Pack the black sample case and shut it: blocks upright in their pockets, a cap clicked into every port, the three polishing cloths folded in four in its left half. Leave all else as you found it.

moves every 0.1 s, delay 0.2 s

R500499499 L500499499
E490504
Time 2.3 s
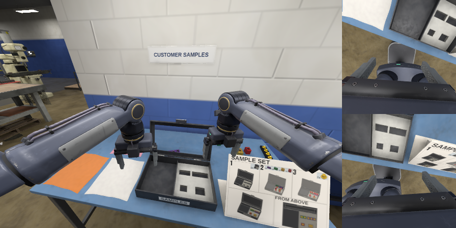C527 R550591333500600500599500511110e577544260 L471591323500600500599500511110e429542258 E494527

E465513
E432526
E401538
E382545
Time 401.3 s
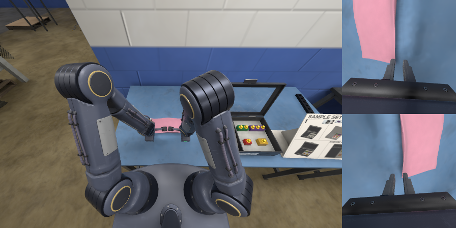C554 R522674334500596528502472596018e522544292 L471673334500596527499527404018e452543302 E500554

R498485501493506501500 L503486511493507500500
R496485500494510502500 L503487514492510500500
R496487499495513503500 L504488518493514500500
R496489498495515503500 L506489521495516500500
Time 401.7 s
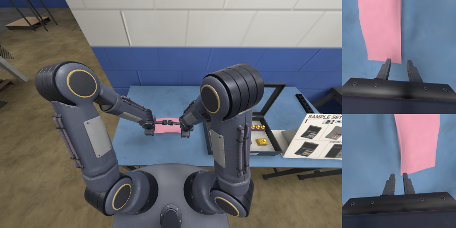C554 R522668334501598520511481597028e533540291 L473668339502598519489519402045e439545302 E500554

R495490498496516503500 L506490523495516500500
R494490499496516502500 L506491523496516499500
R494490499496516502500 L506490523496517499500
R494492499497516503500 L506491522496517500500
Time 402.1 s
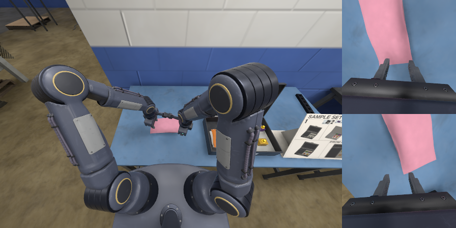C554 R519664334500599513534488593045e534538289 L475664349506599510467512406045e430550306 E500554

R493494499498516503500 L508493520496517500500
R492495499498517503500 L510495518497517500500
R491497499498517503500 L510497515498516500500
R490498500499517502500 L511499513498517501500
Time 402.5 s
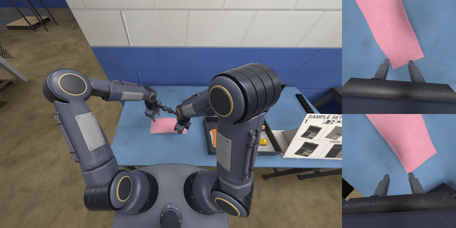C554 R516661334499600509556493582045e533538288 L478661359508600502444506417045e428557312 E500554

R488499500499516502500 L512499512498517501500
R488500500499516503500 L512499512498516501500
R489500500499517503500 L512499512498517501500
R489500501500516502500 L513501511498517501500
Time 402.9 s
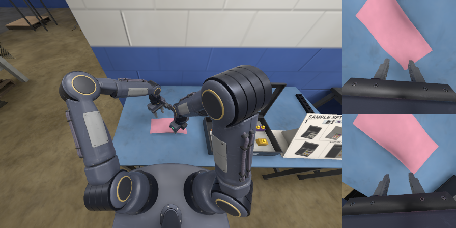C554 R511661334497600508575497566045e529538287 L483661365507600497425503434045e431563319 E500554

R489501501500516502500 L513501509498517501500
R489503502501517501500 L511503506499516500500
R489504503501517501500 L512504503499516500500
R489505503501516501500 L512505501499517500500
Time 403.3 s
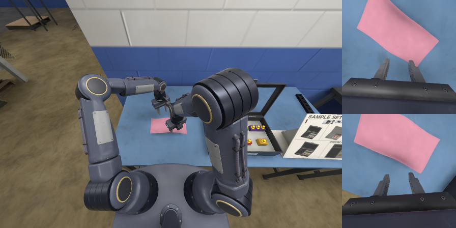C554 R506662335497600508590499545045e523540286 L488662369504600492411500455045e435569324 E500554

R489506503501516501500 L512506501499517500500
R489507504501516500500 L511507501499516500500
R489507504501517500500e476511496 L512506500499517499500
R491505503501515501500 L510505500500515499500
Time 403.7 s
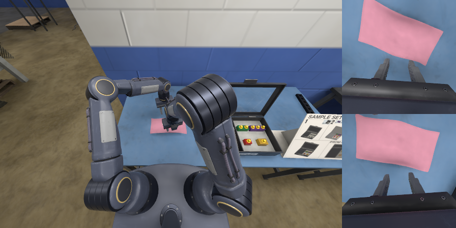C554 R501664337498599510598499521045e515543285 L493665370502599489402500478045e439574327 E500554

R492504502501513501500 L508505499500513500500
R495503502501509500500 L507503499500509500500
R496502501501506500500 L505502499499506500500
L503500500500503500500
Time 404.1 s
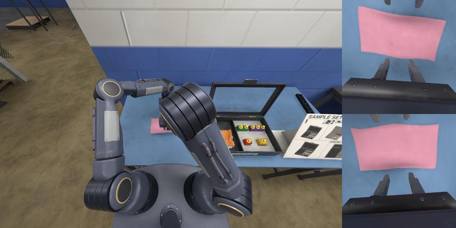C554 R498667339500599512600500502045e508547284 L497667370500599488400500498045e442578329 E500554

R500500499
R501500499500500500500
L500499499500500500500
hold
hold
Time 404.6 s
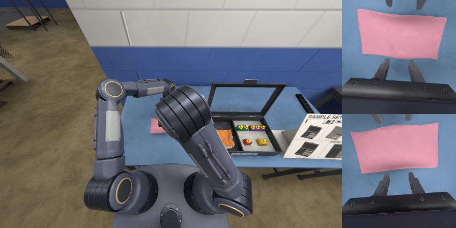C554 R497667339500599512600500499045e507547284 L497667370500599488400500501045e443578330 E500554

R500502500 L500502498
R500505501501500500500 L500506496
R499509502 L500510495499501500500
R499513503502501500500 L499513494498501500500
R499517505 L499517494
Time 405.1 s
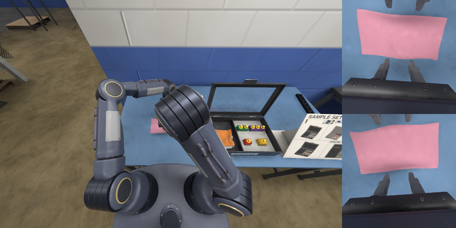C554 R497669339500599513600500499045e506549285 L497669369500599488400500501045e443579330 E500554

R499518505502501500500 L499518494499500500500
R500517504 L500517494499500500500
R500514501 L500514495499500500500
R500512500 L500512497
